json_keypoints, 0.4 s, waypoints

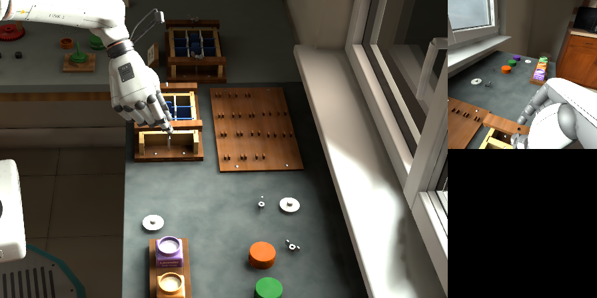R 557 30 99, 46 -9 -89, -19 -98 0, 7, tips 21 46 176, 22 85 178, 9 64 89, -14 61 80, -31 60 72. Base. Camera 273 -1226 1131, 25 72 -65, 96 -28 5
{"arm": {"points": [502.5, 40.5, 205.0, 559.8, 43.1, 98.7, 554.6, 16.4, 98.7], "thumb": [20.9, 46.2, 176.4], "index": [22.1, 85.0, 178.0], "middle": [9.4, 64.3, 88.6], "ring": [-14.3, 60.9, 79.5], "little": [-31.2, 59.5, 71.9]}, "base": [0.0, 0.0, 0.000]}

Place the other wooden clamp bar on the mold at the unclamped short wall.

{"arm": {"points": [503.2, 38.4, 204.2, 559.4, 37.9, 97.8, 555.7, 18.2, 97.7], "thumb": [23.7, 71.1, 168.4], "index": [26.8, 61.0, 169.4], "middle": [9.3, 64.4, 88.5], "ring": [-14.7, 60.9, 79.5], "little": [-30.6, 59.5, 71.9]}, "base": [0.2, 0.0, 0.000]}
